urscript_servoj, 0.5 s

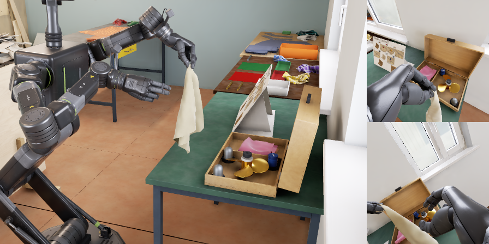R joints 75 51 -61 136 22 -79 140, 497 -111 1144, 61 70 -38, 77 -64 7, 30, tips 15 24 125, 23 70 126, 6 69 125, -10 41 66, -21 39 59. L joints 117 16 -85 88 69 -95 127, 561 6 1203, 36 -40 -84, -68 -73 6, 0, tips 16 -43 125, 26 -50 126, 8 -50 126, -10 -43 56, -22 -42 51. Torso joints 283. Base. Camera 930 -1431 1556, -24 90 -36, 96 27 2
servoj([1.3005, 0.8866, -1.0677, 2.3735, 0.3879, -1.3714, 2.4465]) # right
rq_move(175) # right
set_thumb([0.015, 0.024, 0.125]) # right
set_index([0.023, 0.070, 0.126]) # right
set_middle([0.006, 0.069, 0.125]) # right
set_ring([-0.010, 0.041, 0.066]) # right
set_little([-0.021, 0.039, 0.059]) # right
servoj([2.0505, 0.2833, -1.4914, 1.5294, 1.1994, -1.6544, 2.2173]) # left
rq_move(255) # left
set_thumb([0.016, -0.043, 0.125]) # left
set_index([0.026, -0.050, 0.126]) # left
set_middle([0.008, -0.050, 0.126]) # left
set_ring([-0.010, -0.043, 0.056]) # left
set_little([-0.022, -0.042, 0.051]) # left
set_torso([0.283])
set_base([0.000, 0.000, 0.0000])

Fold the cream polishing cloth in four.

servoj([1.2523, 0.7738, -1.1126, 2.4091, 0.1894, -1.5695, 2.5722]) # right
set_index([0.024, 0.069, 0.126]) # right
servoj([2.0732, 0.1516, -1.5184, 1.3696, 1.2118, -1.7645, 2.2727]) # left
set_thumb([0.017, -0.063, 0.117]) # left
set_index([0.021, -0.039, 0.121]) # left
set_middle([0.005, -0.040, 0.120]) # left
set_little([-0.021, -0.041, 0.051]) # left
